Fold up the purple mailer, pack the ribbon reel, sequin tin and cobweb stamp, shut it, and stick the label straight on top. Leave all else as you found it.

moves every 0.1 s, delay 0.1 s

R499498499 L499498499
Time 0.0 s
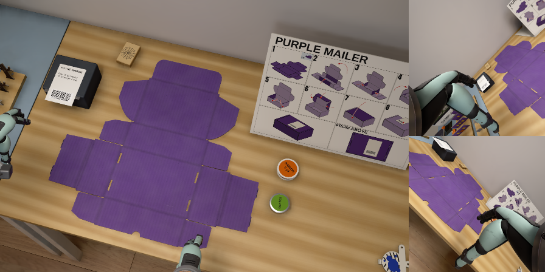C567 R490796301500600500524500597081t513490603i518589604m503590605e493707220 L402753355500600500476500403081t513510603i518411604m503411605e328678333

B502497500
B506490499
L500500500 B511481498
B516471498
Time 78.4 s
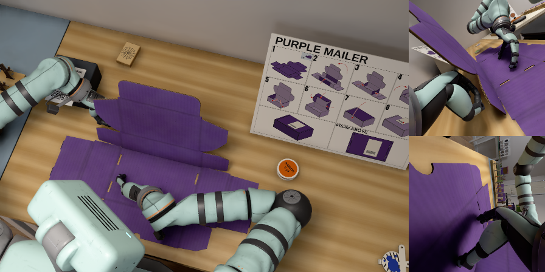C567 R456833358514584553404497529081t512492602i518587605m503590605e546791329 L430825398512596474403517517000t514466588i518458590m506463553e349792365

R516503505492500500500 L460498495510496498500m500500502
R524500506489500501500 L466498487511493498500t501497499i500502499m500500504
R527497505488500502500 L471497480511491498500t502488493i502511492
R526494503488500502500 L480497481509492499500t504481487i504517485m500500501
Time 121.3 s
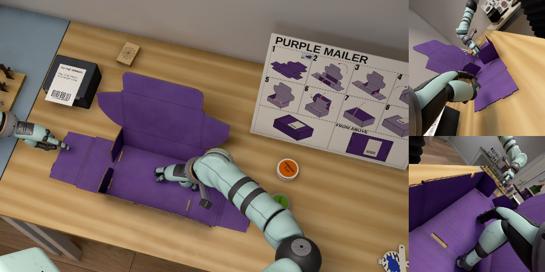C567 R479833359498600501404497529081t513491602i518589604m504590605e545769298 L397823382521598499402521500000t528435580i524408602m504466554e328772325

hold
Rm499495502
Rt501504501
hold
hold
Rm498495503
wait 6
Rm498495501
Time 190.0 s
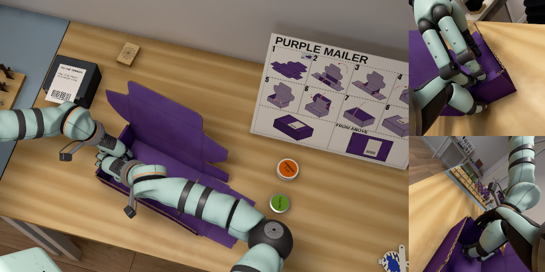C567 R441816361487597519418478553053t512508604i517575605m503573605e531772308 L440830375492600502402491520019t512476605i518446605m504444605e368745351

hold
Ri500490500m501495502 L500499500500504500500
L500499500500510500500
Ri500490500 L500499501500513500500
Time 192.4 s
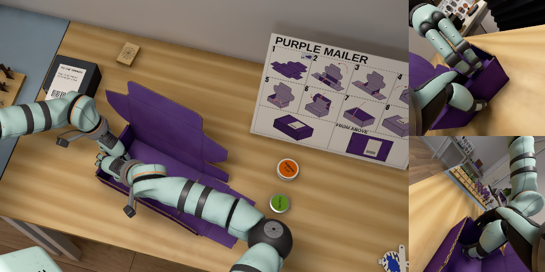C567 R441816361487597519418478553050t512508604i517573605m503569605e531772308 L439830376493600505414491551014t513472605i518444605m504447605e372749352

Ri501482499 L499499500t504469482i499522491m500511494
Ri501481499m500502500 Lt504469481i499522490m500513494
Rm500503500 Lt504470482i500521490m500510496
R502509498
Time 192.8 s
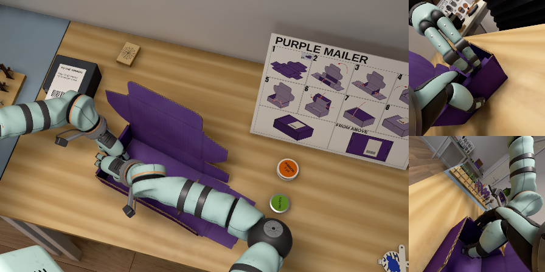C567 R441816361487597519418479554050t512508604i517572605m503570605e531772308 L439830376493600505414492551004t513466603i517450604m503450604e372750352

Ri501481498 L501500499
L501501499
R502511498m500503501
R502512498i501480498
R503513497
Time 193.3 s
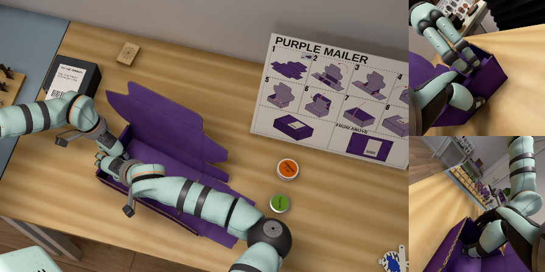C567 R441816361487597519418479554050t512508604i518572605m503570605e531772308 L439830376493600505414492551003t513466603i516450604m503450604e372750352

R503515497
R502516498
R502517498i501479498
Ri501478498
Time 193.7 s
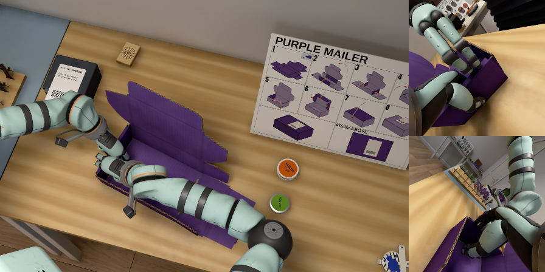C567 R441816361486597520419477554051t512508604i518572605m503570605e532772307 L439830376493600505414492551003t513466603i516451604m503450604e372750352

hold
Rm500503502
Ri501477498
Lt503472484i501517492
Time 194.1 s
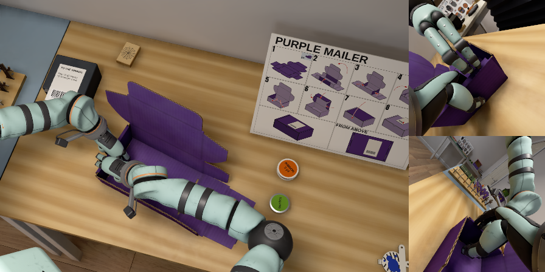C567 R441816361485597520419477553051t512508604i518573605m503570605e532773307 L439830376493600505414491551003t513466603i516451604m503450604e372750352

Lt502477488i501514494m501507497
Ri500476497 L501501500t501480490i501512495m501506497
R502517498 L501502500t501482492i501510496m501505498
L500503500t501484493i500509497m500504498
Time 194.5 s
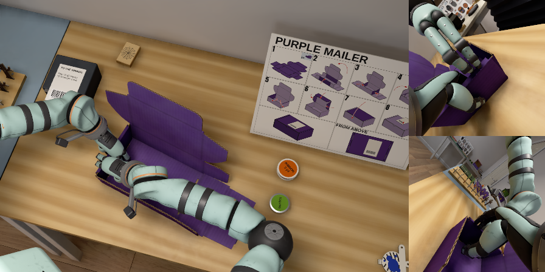C567 R441816361485597520419477553051t512508604i517573605m503570605e532773307 L439830376493600505414491551004t513467603i518451604m504450604e372750352

R502518498i501475497 L500504500t500485493i499508497
Rm500504501 L499506500t500486494i499507497m500503498
L499507500t500487495m500503499
R502518498i501474496m501504501 L499507500i500507498
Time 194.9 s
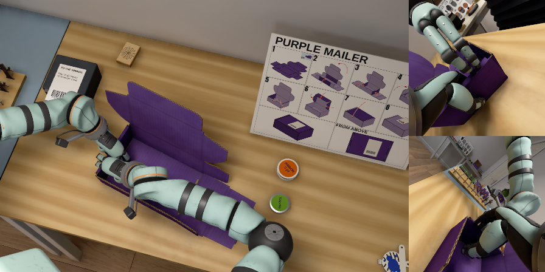C567 R441816361485597520419476553051t512508604i517573605m503571605e532773307 L439831376493600505414492551004t513467603i517450604m504450603e372751352

Ri501473496 Lt500488495i500506498
hold
Ri501472496
Lm500502499
Ri501471495m501503501 Lt501484494i500508498m500503499
Lt501481492i500509497m500504498
Ri501470495 Li500510497
R502518498i500470494 L499507500i499510496m500505498
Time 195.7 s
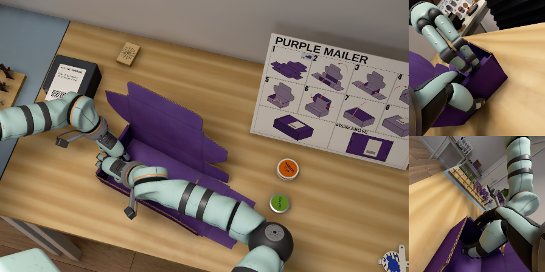C567 R441816361485597520419476554051t512508604i518573605m504571605e532773307 L439831376493600505414492551004t513467603i518451604m503451603e372751352

L499508500t501481492
R502519497i500469494 L498508500
R503519497 L498509501t503479491i500510496m501504499
L498510501
Ri500468493 L498511501
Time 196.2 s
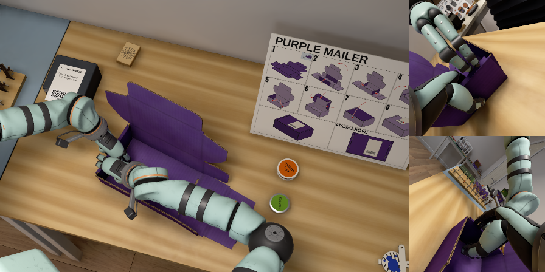C567 R442816361485597521419476554052t512508604i517574605m504571606e532773307 L439831376494600505414492551004t513467603i517451603m504451603e372751352

Ri500467493
Ri500466493
Rm500503500
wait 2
R502504499i501466492 L498507500
R502491499m500502500e499480508 L498504500
